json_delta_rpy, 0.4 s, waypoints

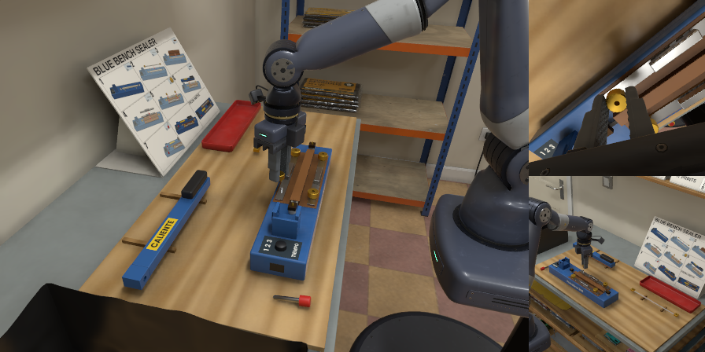R 514 83 974, 0 0 -100, -39 -92 0, 21. Base. Camera 381 759 1408, 20 -82 -54, -97 -25 2

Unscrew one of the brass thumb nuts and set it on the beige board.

{"arm": {"position": {"x": 32.3, "y": -15.6, "z": -5.9}, "rotation": {"roll": -0.2, "pitch": -0.1, "yaw": -51.1}, "grip": 0.11}, "base": {"forward": 0.1, "left": -0.1, "turn_left": 0.0}}
